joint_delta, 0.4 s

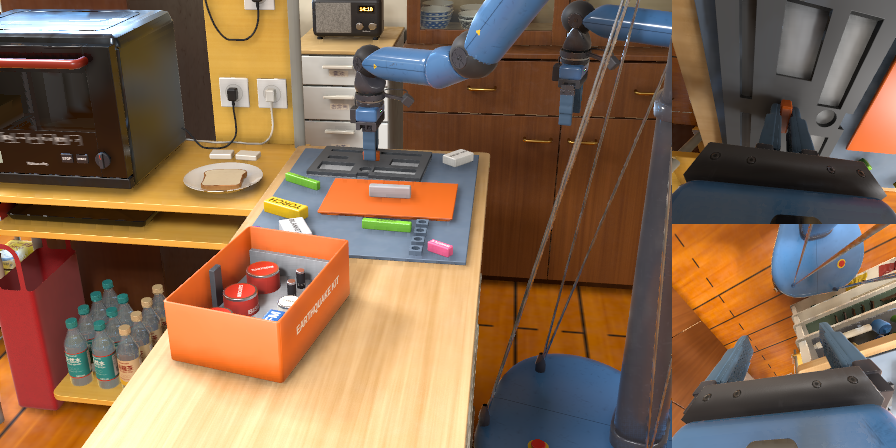R joints 1 -50 144 0 -94 -1, 145 -218 120, 0 0 -100, 0 100 0, 94. L joints -24 31 54 0 -85 35, 564 -5 37, 0 0 -100, -19 98 0, 14. Torso joints 794. Base. Camera -187 1695 707, 41 -81 -42, -90 -44 -3

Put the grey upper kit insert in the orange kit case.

R497498501500502503500 L507458658502409483493 B500500500
